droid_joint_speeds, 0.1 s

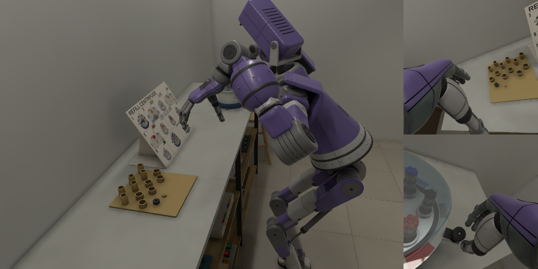R joints -11 81 54 67 74 -62 9, 393 -728 141, 0 1 -100, 78 -63 -1, 28, tips 15 25 124, 24 68 125, 6 67 125, -10 40 66. L joints 140 97 -58 129 90 -108 49, 329 399 341, 0 0 -100, -92 -39 0, 96, tips 15 12 123, 21 -106 124, 4 -106 125, -13 -107 122. Torso joints 370. Base. Camera 62 1223 731, 28 -85 -45, -96 -28 -7

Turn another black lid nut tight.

[-0.01, -0.02, -0.04, 0.50, -0.26, -0.09, 0.54, 0.72, 0.000, 0.000, 0.000, 0.000, 0.000, 0.000, 0.000, 0.000, 0.000, 0.000, 0.000, 0.000, -0.01, -0.01, -0.01, -0.01, -0.02, 0.01, 0.00, 0.00, 0.000, 0.000, 0.000, 0.000, 0.000, 0.000, 0.000, 0.000, 0.000, 0.000, 0.000, 0.000, 0.000, 0.000, 0.000, -0.02]
